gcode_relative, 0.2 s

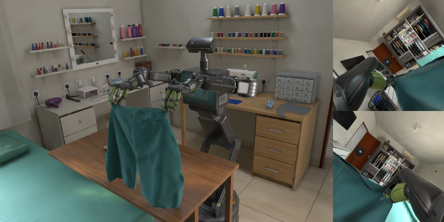R 756 -30 1256, 68 9 -73, 73 9 68, 1, tips 17 36 124, 23 52 126, 4 54 124, -12 44 120, -27 49 110. L 736 286 1282, 67 3 -74, -74 -6 -67, 0, tips 16 -37 125, 22 -50 125, 8 -50 127, -13 -47 121, -28 -49 109. Base. Camera 1486 990 1644, -69 -64 -34, -67 74 -5

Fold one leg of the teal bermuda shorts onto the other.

T1 G91 G1 X9.4 Y1.3 Z-12.4 A0.1 B-0.9 C0.5 S0.0
T2 G91 G1 X10.8 Y3.4 Z-11.7 A0.5 B-1.2 C0.0 S0.0
